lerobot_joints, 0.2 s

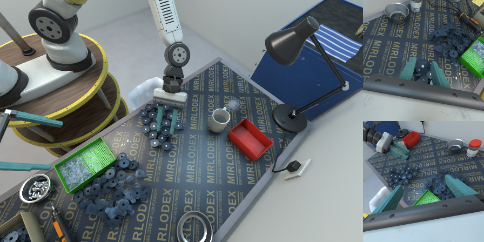R joints 8 8 -4 142 83 39 44, 495 -63 272, 45 64 -62, 78 -62 -8, 110. L joints 52 38 32 112 34 28 68, 610 237 155, 40 -54 -74, -80 -60 0, 39. Camera 839 76 708, -34 36 -87, 67 74 5
{"right_j1.pos": 7.7, "right_j2.pos": 8.1, "right_j3.pos": -4.2, "right_j4.pos": 141.8, "right_j5.pos": 83.4, "right_j6.pos": 38.8, "right_j7.pos": 43.7, "right_grip.pos": 100, "left_j1.pos": 52.0, "left_j2.pos": 37.5, "left_j3.pos": 31.8, "left_j4.pos": 112.4, "left_j5.pos": 33.8, "left_j6.pos": 27.7, "left_j7.pos": 67.6, "left_grip.pos": 35}

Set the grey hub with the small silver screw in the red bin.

{"right_j1.pos": 7.7, "right_j2.pos": 8.1, "right_j3.pos": -4.2, "right_j4.pos": 141.8, "right_j5.pos": 83.4, "right_j6.pos": 38.8, "right_j7.pos": 43.7, "right_grip.pos": 100, "left_j1.pos": 50.6, "left_j2.pos": 38.6, "left_j3.pos": 28.7, "left_j4.pos": 106.7, "left_j5.pos": 35.6, "left_j6.pos": 27.3, "left_j7.pos": 71.9, "left_grip.pos": 0}
